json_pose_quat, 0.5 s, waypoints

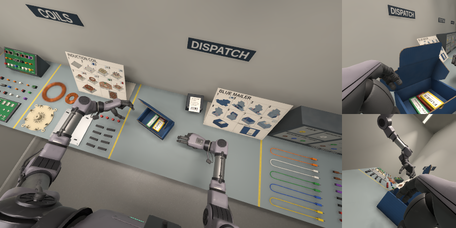R 366 -24 947, 4 59 -81, 6 81 59, 72, tips 15 3 125, 24 90 126, 5 90 125, -11 40 66, -27 38 60. L 424 357 1040, -6 -58 -81, -85 46 -27, 66, tips 15 -6 124, 24 -87 126, 5 -87 125, -11 -40 66, -27 -37 60. Base. Camera 214 16 1788, 35 10 -93, 28 -96 0
{"right": {"position": [0.366, -0.024, 0.947], "rotation": [0.009, 0.034, 0.951, 0.308], "gripper": 0.072, "thumb": [0.015, 0.003, 0.125], "index": [0.024, 0.090, 0.126], "middle": [0.005, 0.090, 0.125], "ring": [-0.011, 0.040, 0.066], "little": [-0.027, 0.038, 0.060]}, "left": {"position": [0.424, 0.357, 1.040], "rotation": [0.174, 0.454, -0.836, 0.256], "gripper": 0.066, "thumb": [0.015, -0.006, 0.124], "index": [0.024, -0.087, 0.126], "middle": [0.005, -0.087, 0.125], "ring": [-0.011, -0.040, 0.066], "little": [-0.027, -0.037, 0.060]}, "base": [0.000, 0.000, 0.000]}

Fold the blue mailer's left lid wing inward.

{"right": {"position": [0.366, -0.024, 0.946], "rotation": [0.009, 0.034, 0.950, 0.309], "thumb": [0.015, 0.003, 0.124], "ring": [-0.011, 0.040, 0.067], "little": [-0.027, 0.037, 0.059]}, "left": {"position": [0.414, 0.306, 1.002], "rotation": [0.064, 0.525, -0.836, 0.143], "gripper": 0.049, "thumb": [0.015, -0.014, 0.124], "index": [0.023, -0.077, 0.126], "middle": [0.005, -0.077, 0.125], "little": [-0.027, -0.038, 0.060]}}
